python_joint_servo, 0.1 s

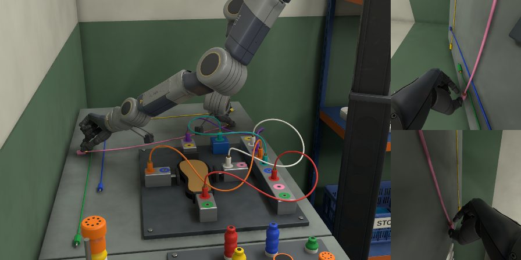R joints -31 52 -125 38 70 -100 110, 328 -94 19, -37 -65 -66, 81 -57 11, 8, tips 15 30 124, 15 63 125, 6 44 74, -10 41 66, -21 39 59. L joints 37 36 -71 37 0 6 -18, 660 281 27, 63 41 -66, -61 78 -10, 2, tips 16 -34 123, 16 -58 124, 6 -44 73, -10 -40 66, -21 -39 59. Torso joints 760. Base. Camera -140 1314 593, 36 -85 -38, -92 -39 0
right.servo_j([-0.540, 0.909, -2.185, 0.667, 1.219, -1.753, 1.921])
right.gripper.move(0.008)
right.move_thumb(0.015, 0.030, 0.124)
right.move_index(0.015, 0.063, 0.125)
right.move_middle(0.006, 0.044, 0.074)
right.move_ring(-0.010, 0.041, 0.066)
right.move_little(-0.021, 0.039, 0.059)
left.servo_j([0.640, 0.631, -1.242, 0.637, 0.005, 0.101, -0.319])
left.gripper.move(0.002)
left.move_thumb(0.016, -0.034, 0.123)
left.move_index(0.016, -0.058, 0.124)
left.move_middle(0.006, -0.044, 0.073)
left.move_ring(-0.010, -0.040, 0.066)
left.move_little(-0.021, -0.039, 0.059)
torso.move(0.760)
base.move(0.000, 0.000, 0.000)

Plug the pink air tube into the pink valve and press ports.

right.servo_j([-0.566, 0.883, -2.174, 0.608, 1.215, -1.731, 1.900])
right.move_thumb(0.015, 0.031, 0.124)
right.move_ring(-0.010, 0.041, 0.065)
left.servo_j([0.596, 0.633, -1.213, 0.564, 0.012, 0.155, -0.328])
left.gripper.move(0.008)
left.move_thumb(0.015, -0.030, 0.125)
left.move_index(0.016, -0.063, 0.126)
left.move_middle(0.006, -0.044, 0.074)
left.move_ring(-0.009, -0.040, 0.066)
